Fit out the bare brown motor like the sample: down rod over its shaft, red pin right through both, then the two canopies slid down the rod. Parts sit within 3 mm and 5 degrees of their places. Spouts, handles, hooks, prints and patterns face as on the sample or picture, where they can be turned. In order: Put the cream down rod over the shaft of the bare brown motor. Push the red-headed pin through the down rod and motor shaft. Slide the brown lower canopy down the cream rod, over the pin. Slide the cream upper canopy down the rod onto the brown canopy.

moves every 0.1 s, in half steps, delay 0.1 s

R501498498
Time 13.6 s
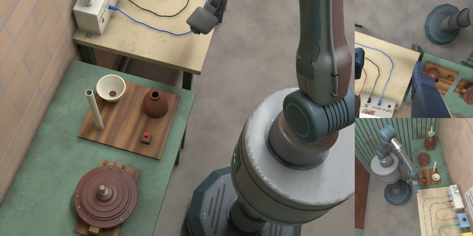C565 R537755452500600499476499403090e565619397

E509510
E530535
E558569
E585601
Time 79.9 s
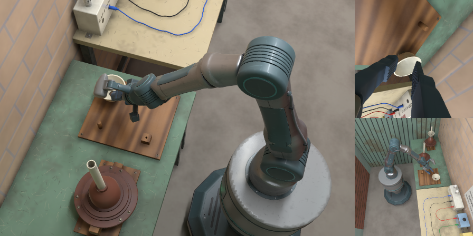C565 R458800411452579538414449497035e553683363

R505508556525498478500
R504506546520500481500
R503504532515500486497
R502502522511500491500
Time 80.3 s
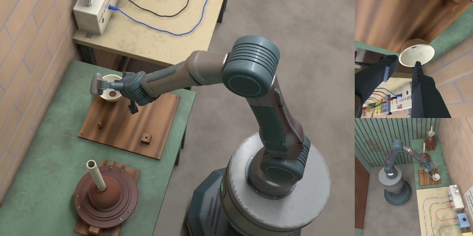C565 R459803423463578551407465487035e546686365

R501500512
R500498504504500498500
hold
hold
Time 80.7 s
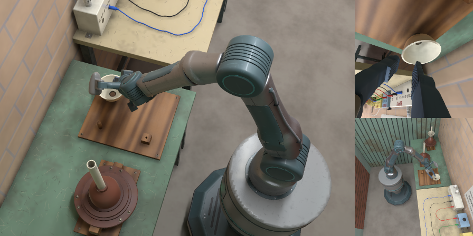C565 R459803426467577555406470485032e544688366

hold
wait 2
R502508502
R504520504500500500496
R505538510
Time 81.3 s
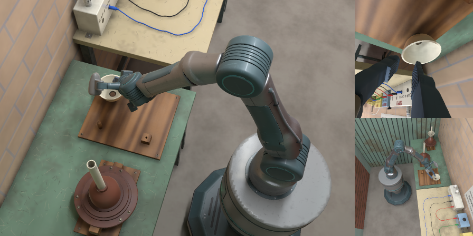C565 R459804426467577555406470485032e543688366

R505548514500500500493
R505554514
R505548510498500502496
R508532506
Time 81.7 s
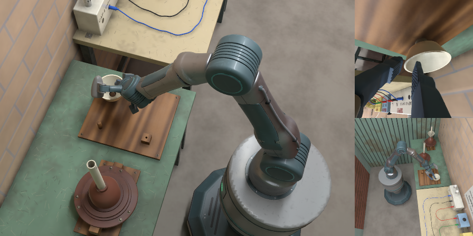C565 R460812428467577555406470485025e538692370

R510516503
R508506501
hold
hold
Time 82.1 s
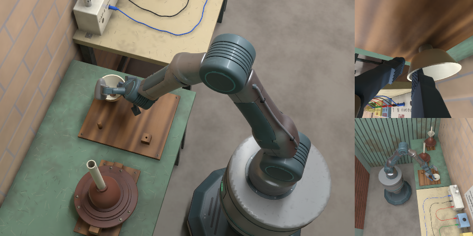C565 R461818430467577554406469486021e535693372

hold
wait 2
R500496498
hold
hold
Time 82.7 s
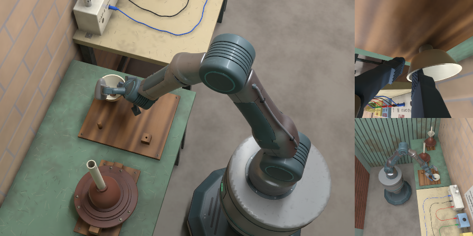C565 R461818430467577554406470486021e535694372

hold
R502498498502502500479
hold
R502498498500500500500
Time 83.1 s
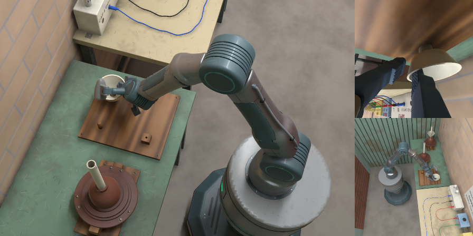C565 R461818430467577555406470486012e535694372

R502496500
R502490500
R502478500
R502454498500498500500
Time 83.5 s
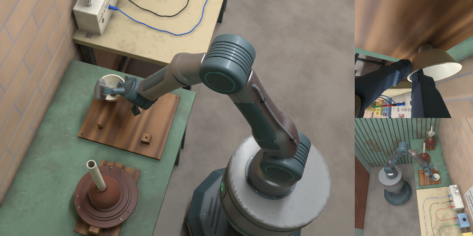C565 R461818430467577555406470486009e536693371

R502428496500494500500
R499406488500488500500
R499394480500486500500
R499390466500484500500
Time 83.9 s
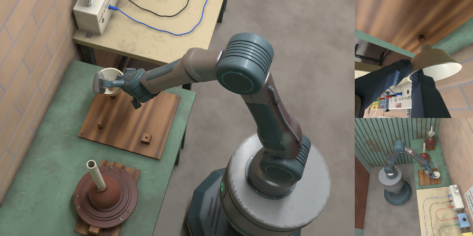C565 R460803428464577553407470480009e544688368

R500392454500482500500
R500398440500482498500
R498406430500482498500
R498414419500482500500
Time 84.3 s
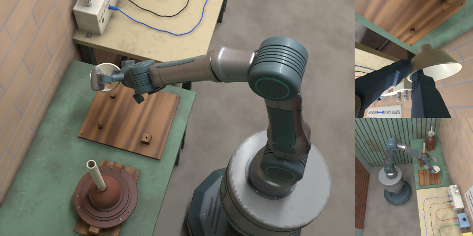C565 R460782419458577548410470469009e560681361

R499420413500482500500
R500424409500484500500
R499426406500484500500
R500426406500484500500
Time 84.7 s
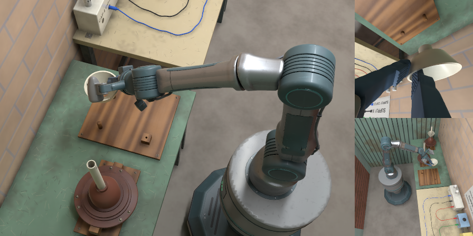C565 R460766401453577544414470459009e572677354

R500428407498484500500
R499428406498484499500
R499426408500484500500
R500426407500484500500
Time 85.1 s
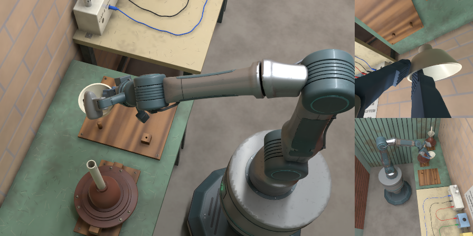C565 R459752382448577538419470450009e582676350

R500426408500484500500
R498428407500484500500
R499428406499484502500
R497436406499484502500
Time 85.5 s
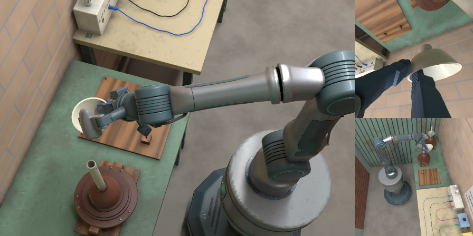C565 R459737364444577532425471441009e588676350

R498448405498484499500
R499466411498486499500
R500482424500488500500
R502492443499490502500
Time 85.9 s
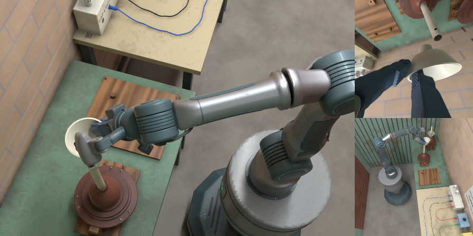C565 R459728345441577526431470434009e588676350

R500498462
R501498479
R501498491500498500500
hold
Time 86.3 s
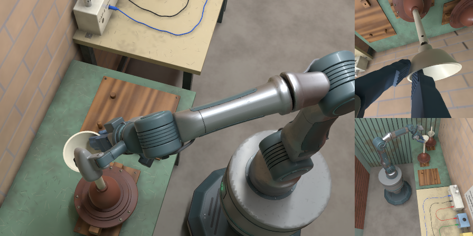C565 R459728338440577524434470431009e587676350

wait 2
R503498502
hold
R503502502
R502508501497500501500
R502514501
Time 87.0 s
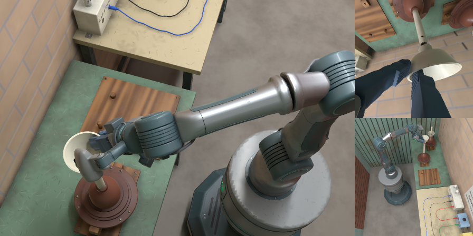C565 R459728338440577523434470431009e588676350

R502514501
R502514501498500499500
R502516501
R503520502
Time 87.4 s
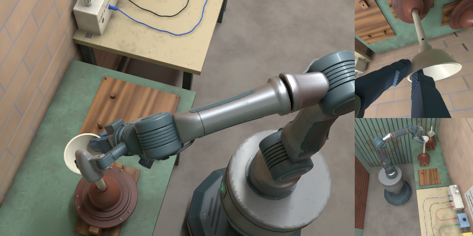C565 R458731338440577522434469431009e587676349

R504526501
R503542499
R503560499
R502574501
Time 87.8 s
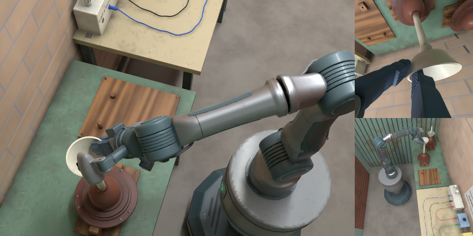C565 R458738338441577522434469431009e587676349

R504580501
R504582501
R503582499
R502582501
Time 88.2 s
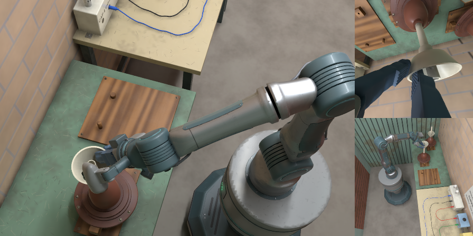C565 R458754338441577522434469432009e584676348

R502580501
R504570501
R504558501
R503540499
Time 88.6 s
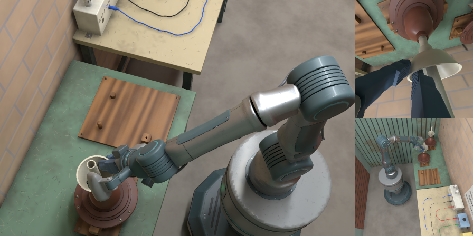C565 R458770338441578522434469432009e577677347

R502526501
R502516501
R502512501
hold
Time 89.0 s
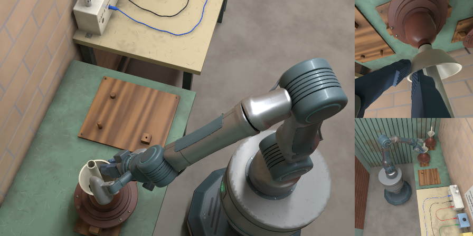C565 R458777338441578522434469432009e574677346

hold
R503500499500500500515
hold
hold
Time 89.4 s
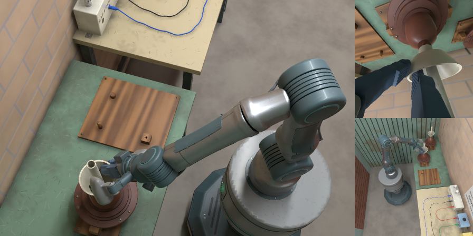C565 R458778338441577522434469432009e573677345

R502498501
R502494501
R504486498
R506476492
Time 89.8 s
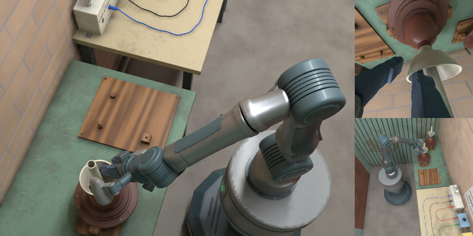C565 R458778338441578522434469432024e573677345

R516456487
R530436487500500500509
R549420484
R560418482500500500516
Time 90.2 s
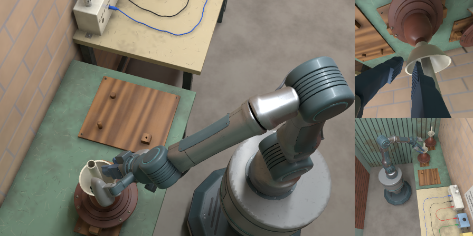C565 R461771336441577522434469432027e579676347

R563424482
R559432484500500500506
R549444487
R541456489
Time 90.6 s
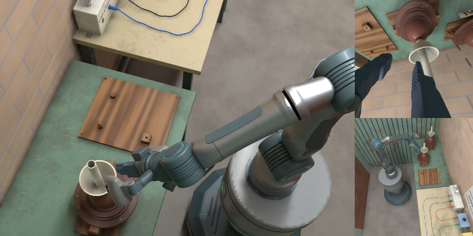C565 R473756332441577522434469431049e594676352

R527470492
R518480495
R508490498
hold
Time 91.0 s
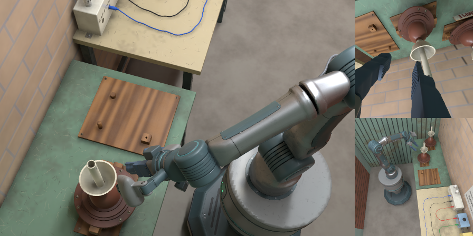C565 R479749330441577522434469431049e600677355

hold
hold
hold
R503498502
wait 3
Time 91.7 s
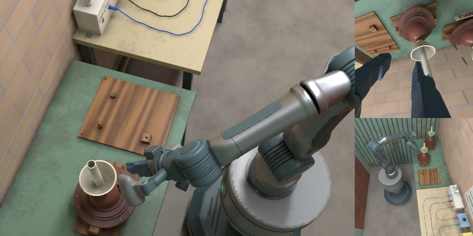C565 R479749330441577522434469431049e600677355

hold
hold
hold
hold
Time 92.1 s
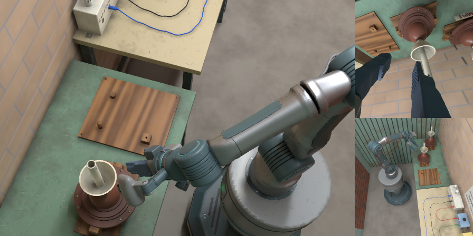C565 R479749330441577522434469431049e600677355

hold
hold
hold
hold
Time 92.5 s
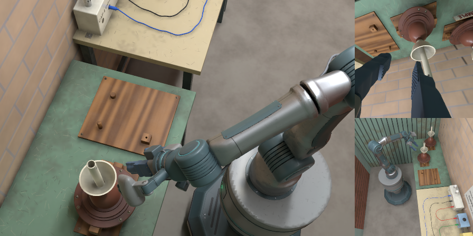C565 R479749330441577522434469431049e600677355

done
